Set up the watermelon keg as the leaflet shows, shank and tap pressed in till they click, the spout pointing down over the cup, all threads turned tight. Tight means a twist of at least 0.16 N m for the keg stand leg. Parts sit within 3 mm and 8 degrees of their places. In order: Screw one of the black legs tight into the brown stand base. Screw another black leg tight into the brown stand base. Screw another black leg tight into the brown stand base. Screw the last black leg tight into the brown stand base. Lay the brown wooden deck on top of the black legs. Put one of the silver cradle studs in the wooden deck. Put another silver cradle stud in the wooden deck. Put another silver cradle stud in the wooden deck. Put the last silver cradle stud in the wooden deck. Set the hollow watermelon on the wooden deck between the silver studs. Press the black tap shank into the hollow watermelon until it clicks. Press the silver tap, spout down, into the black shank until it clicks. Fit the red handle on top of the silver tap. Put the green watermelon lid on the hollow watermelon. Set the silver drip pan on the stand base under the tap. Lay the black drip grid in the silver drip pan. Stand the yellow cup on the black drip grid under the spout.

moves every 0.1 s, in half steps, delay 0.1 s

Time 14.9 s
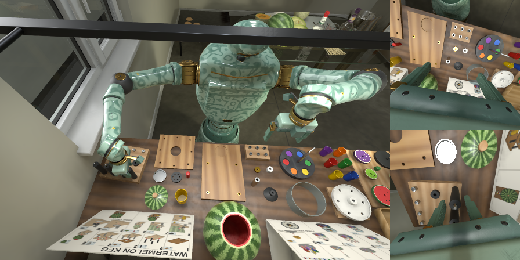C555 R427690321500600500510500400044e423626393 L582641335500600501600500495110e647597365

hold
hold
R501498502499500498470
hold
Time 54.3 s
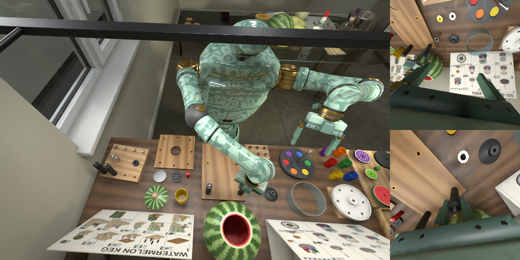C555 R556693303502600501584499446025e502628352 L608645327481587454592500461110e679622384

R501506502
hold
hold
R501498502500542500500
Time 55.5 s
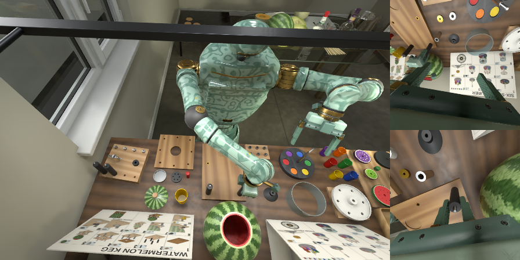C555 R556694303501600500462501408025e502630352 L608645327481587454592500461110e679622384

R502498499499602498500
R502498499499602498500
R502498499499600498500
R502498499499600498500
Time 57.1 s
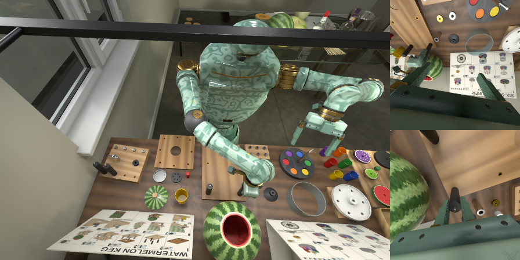C555 R556694303501600501536499593025e501636351 L608646327481587454592500461110e679622384

R501496502497594499500
R501496502497558499500
hold
hold
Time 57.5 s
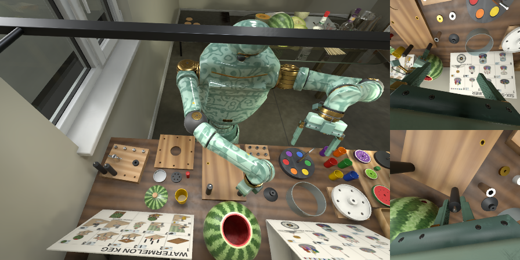C555 R556694303501600501579498562025e501637351 L608646327481587454592500461110e679622384

R501496502498500501500
hold
hold
R501498502500500500500
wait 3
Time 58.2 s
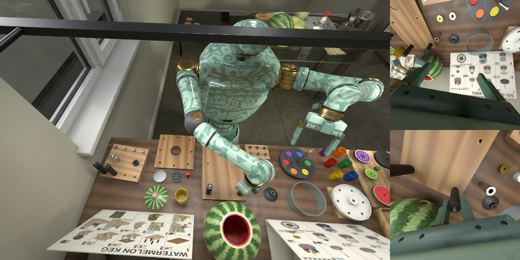C555 R556694303501600501580498560025e501637351 L608646327481587454592500461110e679622384

R499498503500500500510
hold
hold
hold
R500500500500496500500
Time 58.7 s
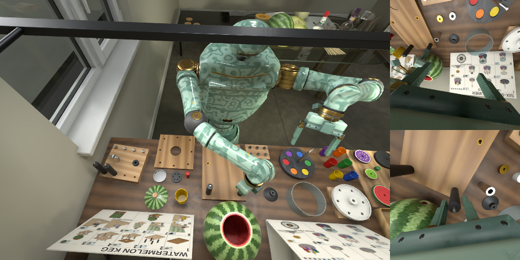C555 R556694303501600501580498560035e501637351 L608646327481587454592500461110e679622384

R500498500498462501500
R500498500498418501500
R498498501500396500500
R498498501500392500500
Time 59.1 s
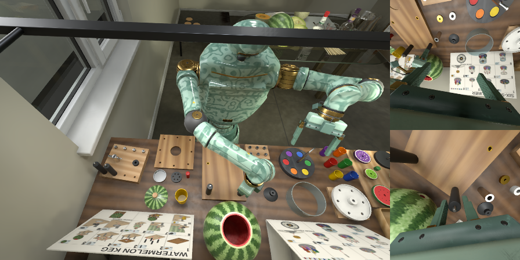C555 R556694303501600500548499588035e501635351 L608646327481587454592500461110e679622384

R498498501500392500500
R501498502500392500500
R501498502500392500500
R501498502501392502500
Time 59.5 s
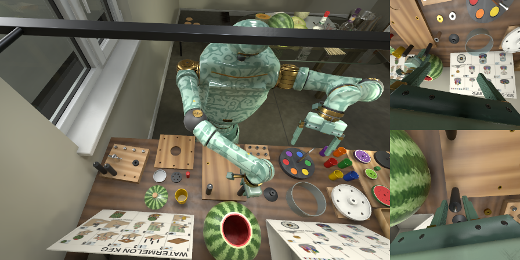C555 R556694303502600500468500595035e501633351 L608646327481587454592500461110e679622384

R500500500501392502500
R500498500500392500500
R498498501500392500500
R498498501500392500500
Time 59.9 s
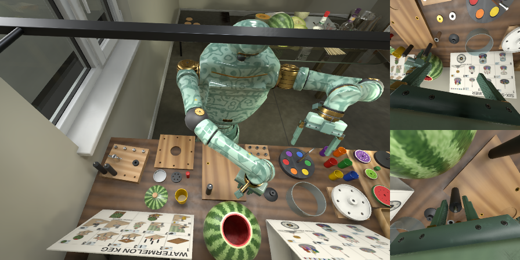C555 R556694303501600501408501540035e502632351 L608646327481587454592500461110e679622384

R501500502500392500500
R501498502500392500500
R500498500500392500500
R498500501500392500500
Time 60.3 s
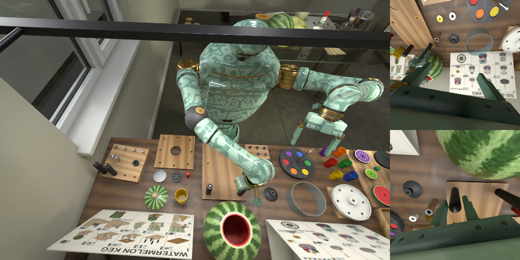C555 R556694303501600501409501458035e502630352 L608646327481587454592500461110e679622384

R499500503500392500500
R500498500500392500500
R500498500500392500500
R501498502500392500500
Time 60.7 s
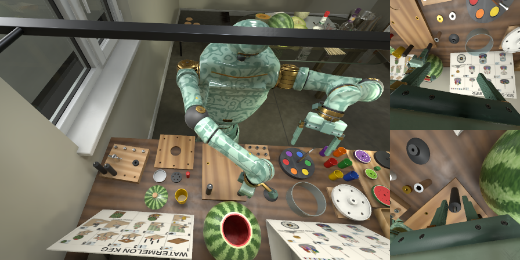C555 R556694303501600500470501405035e502629352 L608646327481587454592500461110e679622384

R498498501500392500500
R498498501500394500500
R498500501500428500500
hold
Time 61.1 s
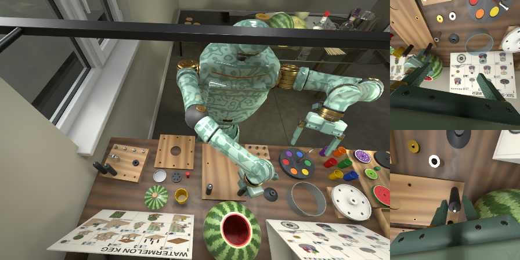C555 R556694303502600500546499411035e502628352 L608646327481587454592500461110e679622384

R501498502501496502500
R501498502500500500479
hold
hold
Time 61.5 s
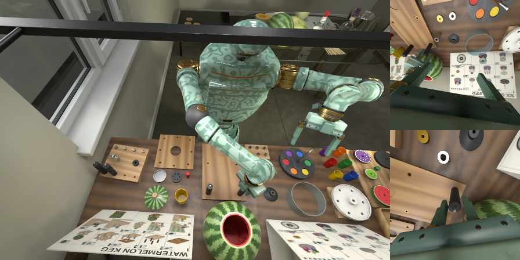C555 R556694303502600500551499414025e502628352 L608645327481587454592500461110e679622384

hold
R500500500500502500500
R500500500500534500500
R500500500500576500500
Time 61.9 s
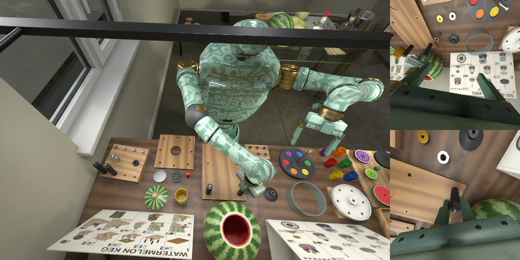C555 R556694303502600500547500412025e502628352 L608645327481587454592500461110e679622384

R500500500500596500500
R500500500500600500500
R500500500500602500500e497512499
R500500500499602498500
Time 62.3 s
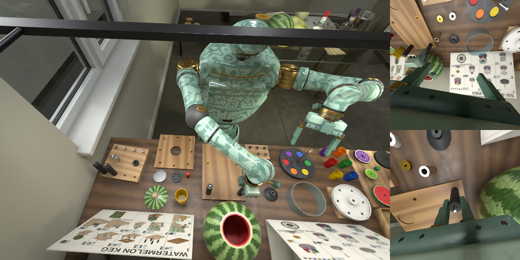C555 R556694303501600501477501403025e502630352 L608645327481587454592500461110e679622384

R500498500499600498500
R500498500500600500500
R500498500499600498500
R500498500499600498500
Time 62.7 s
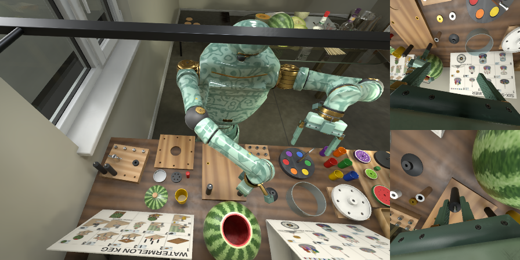C555 R556694303501600501421501439025e502631352 L608645327481587454592500461110e679622384

R500498500499602498500
R500498500497602499500
R500498500498600501500
R500498500497600499500
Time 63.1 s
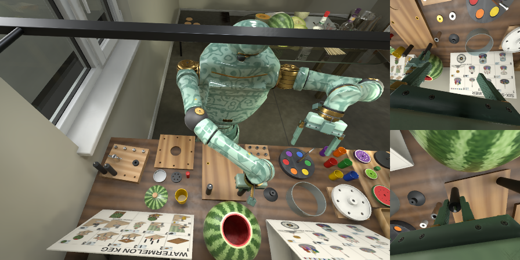C555 R556694303501600501402501522025e502632351 L608646327481587454592500461110e679622384

R500498500497600499500
R500498500498600501500
R500498500498600501500
R500498500498602501500
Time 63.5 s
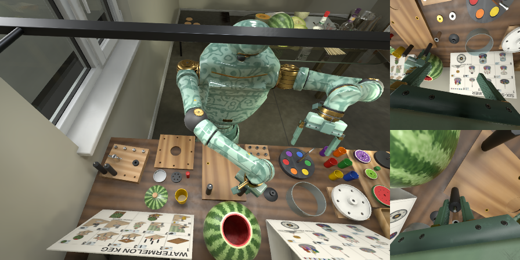C555 R556694303501600501445500584025e501633351 L608645327481587454592500461110e679622384

R500498500498602501500
R500498500498600501500
R500498500498600501500
R500498500498600501500
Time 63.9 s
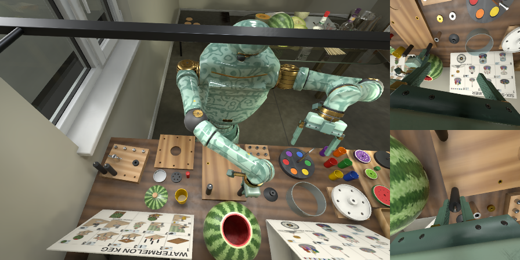C555 R556694303502600501520499598025e501635351 L608646327481587454592500461110e679622384

R500498500498600501500
R500498500498598501500
R500498500498566501500
R500498500498526501500
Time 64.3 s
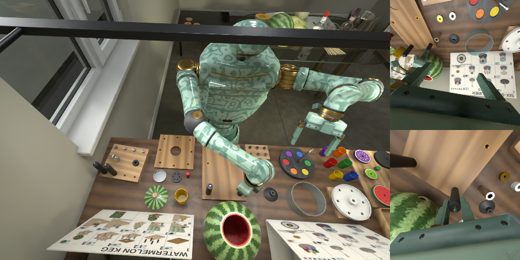C555 R556694303502600501580498560025e501636351 L608645327481587454592500461110e679622384

hold
hold
R500498500498500501510
hold
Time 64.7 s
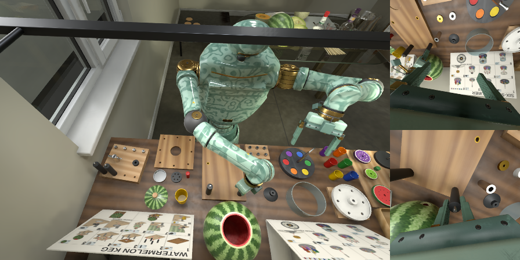C555 R556694303502600501583498555025e501636351 L608645327481587454592500461110e679622384

hold
R501498502
R501498502500496500500
R500498500500464500500
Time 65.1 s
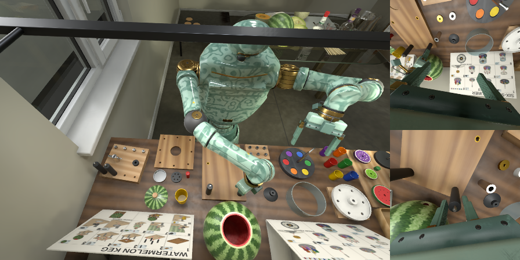C555 R556694303501600500583499555035e501636351 L608646327481587454592500461110e679622384

R500500500500424500500
R499500503500404500500
R499498503500400500500
R500498500500400500500
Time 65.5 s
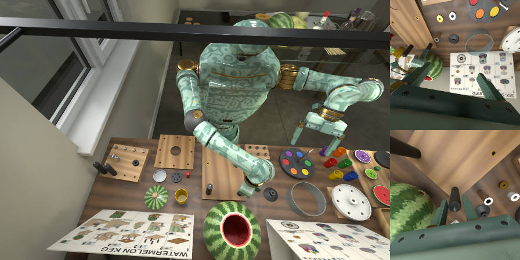C555 R556694303502600500548499588035e501635351 L608646327481587454592500461110e679622384

R500500500501400502500
R499498503501398502500
R499498503500398500500
R500498500500400500500
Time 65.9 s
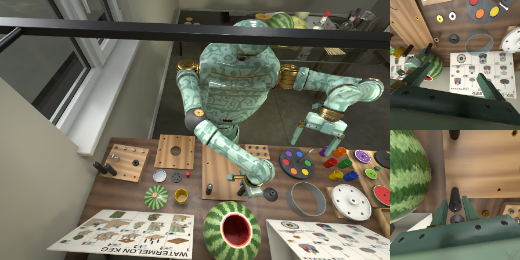C555 R556694303501600501463500593035e502633351 L608646327481587454592500461110e679622384

R500498500500400500500
R501498502500400500500
R498500501500400500500
R498500501500398500500
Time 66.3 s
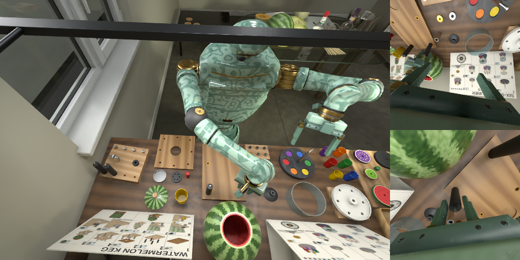C555 R556694303501600501409501541035e502631351 L608646327481587454592500461110e679622384

R500498500500398500500
R501498502500400500500
R500498500500400500500
R498498501500400500500
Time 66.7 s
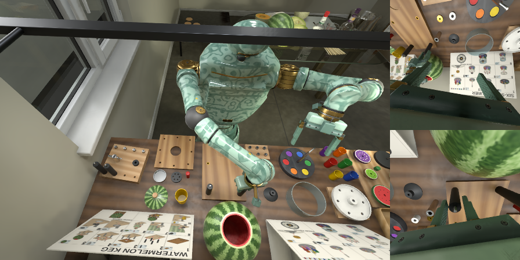C555 R556694303501600501406501465035e502630352 L608646327481587454592500461110e679622384

R498498501500400500500
R500498500500398500500
R501500502500398500500
R499500503500400500500
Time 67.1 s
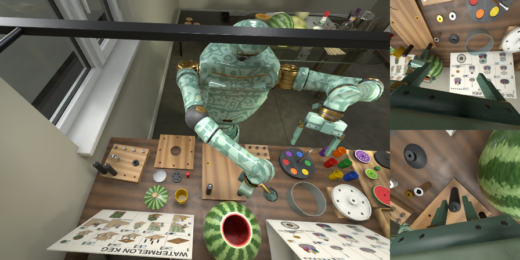C555 R556694303501600501459501409035e502629352 L608646327481587454592500461110e679622384

R498498501500400500500
R500498500500400500500
R501500502500402500500
R501500502500434500500
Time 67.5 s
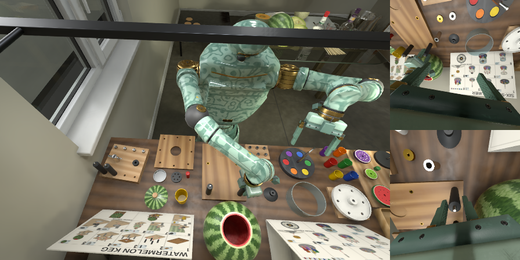C555 R556694303502600500534500406035e502628352 L608646327481587454592500461110e679622384

R498498501500474500500
hold
R500498500500502500479
hold
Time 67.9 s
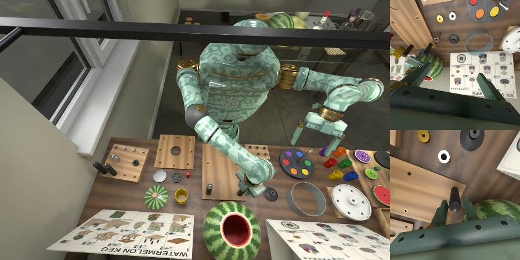C555 R556694303502600500553499415035e502628352 L608646327481587454592500461110e679622384

hold
hold
R501500502500502500500
R501500502500534500500
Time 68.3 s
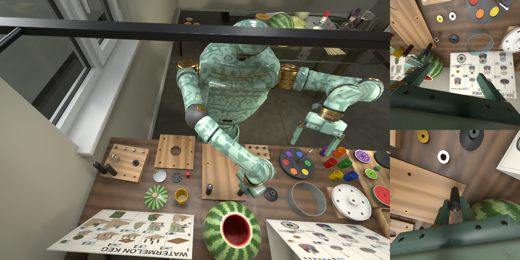C555 R556694303502600500552499414025e502628352 L608645327481587454592500461110e679622384

R501500502500576500500
R501500502500596500500e497512499
R500500500500600500500
R500500500500600500500
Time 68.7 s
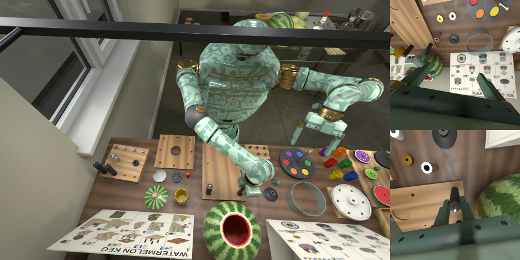C555 R556694303501600501487501401025e502630352 L608645327481587454592500461110e679622384

R500500500500600500500
R500500500499602498500
R500500500499602498500
R502500499499600498500
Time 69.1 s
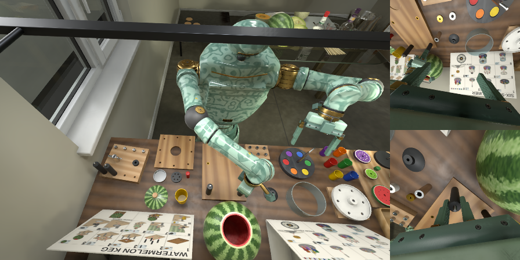C555 R556694303501600501421501438025e502630352 L608646327481587454592500461110e679622384

R502498499499600498500
R502498499497600499500
R499498498497600499500
R499498498497602499500
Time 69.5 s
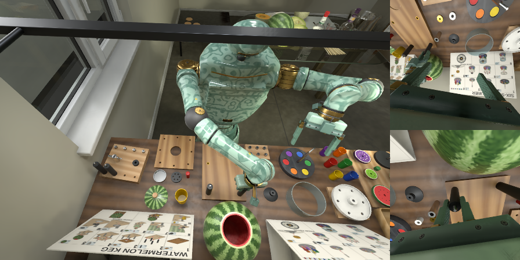C555 R556694303501600501401501511025e502632351 L608646327481587454592500461110e679622384

R499498498497602499500
R499498498497600499500
R499498498498600501500
R499498498498600501500
